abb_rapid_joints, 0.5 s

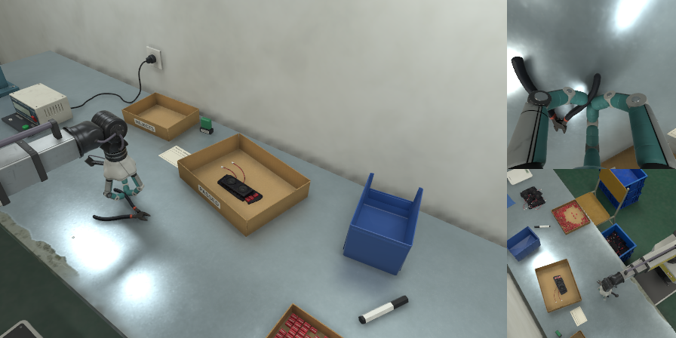R joints 4 70 74 0 -90 -1, 633 -44 769, 1 0 -100, 100 -6 1, 5, tips 0 -15 133, 5 6 131, -7 6 131. Torso joints 535. Camera 175 -826 1546, 64 44 -62, 59 -81 3
MoveAbsJ [4.4,69.5,73.5,0.2,-89.7,-0.9], vmax, fine, tool0;
g_MoveTo 4.7;
Set_thumb [0.0,-14.6,133.2];
Set_index [4.9,6.0,130.6];
Set_middle [-6.5,5.8,131.0];
Set_torso [535.3];

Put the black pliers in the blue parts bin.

MoveAbsJ [4.4,69.4,73.3,0.2,-89.6,-0.9], vmax, fine, tool0;
g_MoveTo 1.3;
Set_thumb [0.0,3.5,119.4];
Set_index [-8.2,-8.9,115.7];
Set_middle [7.3,-8.1,116.0];
Set_torso [593.4];
